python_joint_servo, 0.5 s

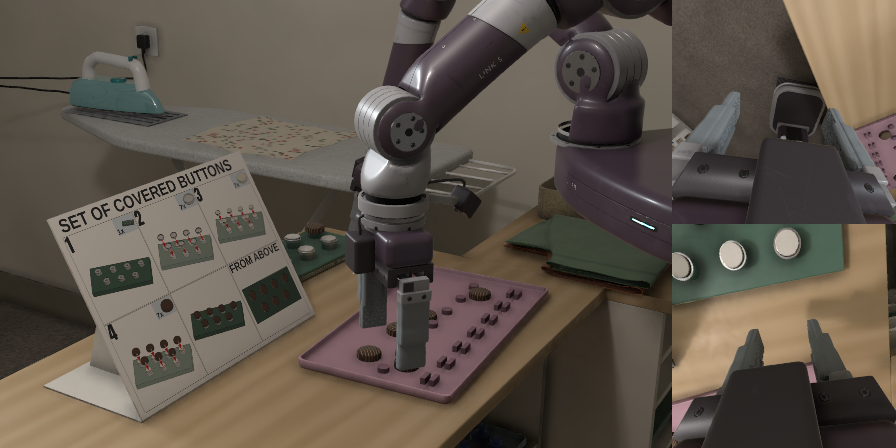R joints 63 45 30 88 1 1 -8, 268 -589 877, 13 -25 -96, -83 -56 4, 51. L joints 0 31 31 66 0 52 0, 535 191 1040, 0 0 -100, 0 -100 0, 94. Torso joints 799. Base. Camera 910 1104 1503, -31 -89 -33, -95 33 0
right.servo_j([1.093, 0.791, 0.518, 1.535, 0.020, 0.014, -0.145])
right.gripper.move(0.051)
left.servo_j([0.006, 0.544, 0.538, 1.147, 0.000, 0.913, -0.006])
left.gripper.move(0.094)
torso.move(0.799)
base.move(0.000, 0.000, 0.000)

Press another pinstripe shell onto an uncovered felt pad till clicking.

right.servo_j([1.025, 0.606, 0.731, 1.843, -0.039, -0.292, -0.023])
left.servo_j([0.005, 0.544, 0.538, 1.148, 0.000, 0.912, -0.005])
